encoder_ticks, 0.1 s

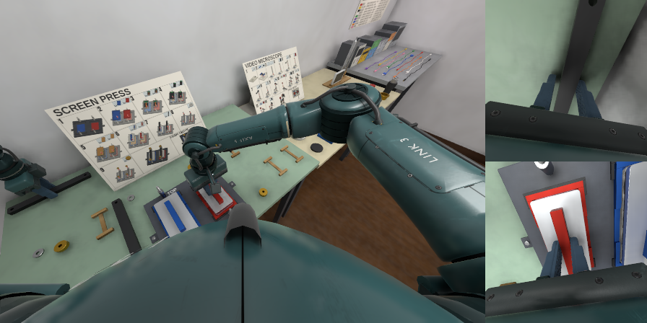R joints 88 -5 -108 84 -90 72 -130, 378 102 55, 0 0 -100, -64 77 0, 16. L joints 81 72 -116 46 -67 61 101, 394 681 16, 4 4 -100, 75 66 6, 34. Torso joints 379. Base. Head 0 50. Camera 106 0 523, 64 0 -77, 0 -100 0
3046,1991,818,3006,1020,2867,566,16,2973,2867,725,2573,1284,2738,3200,34,379,0,0,2048,2048,2617

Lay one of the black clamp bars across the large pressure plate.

3045,1992,818,3006,1019,2866,566,10,2966,2856,727,2553,1298,2769,3188,34,379,0,0,2048,2047,2616
